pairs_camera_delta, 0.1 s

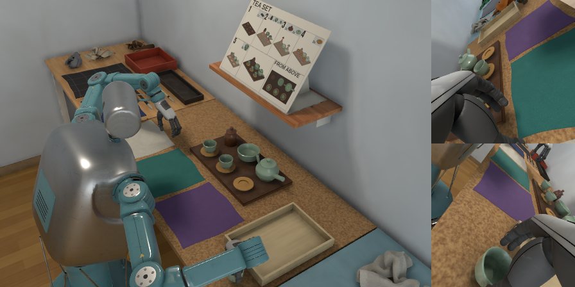R 56 384 1266, 0 81 59, -25 -57 78, 74, tips 15 4 125, 21 92 126, 4 94 125. L -203 -53 1756, -2 81 59, -80 -36 47, 55, tips 15 -12 124, 21 -82 126, 4 -83 125. Base. Camera 1098, 1 -81 -59

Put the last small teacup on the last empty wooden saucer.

R: position x=+0 y=+4 z=+2 rotation rx=+0.0 ry=+0.0 rz=+0.0 grip=+5 thumb thumb_x=+0 thumb_y=-5 thumb_z=-1 index index_x=+0 index_y=+3 index_z=-1 middle middle_x=+1 middle_y=+1 middle_z=+0 | L: grip=+1 thumb thumb_x=+0 thumb_y=+0 thumb_z=+0 index index_x=+0 index_y=+0 index_z=+0 middle middle_x=+0 middle_y=+0 middle_z=+0 | base forward=+0 left=+0 turn_left=+0.0
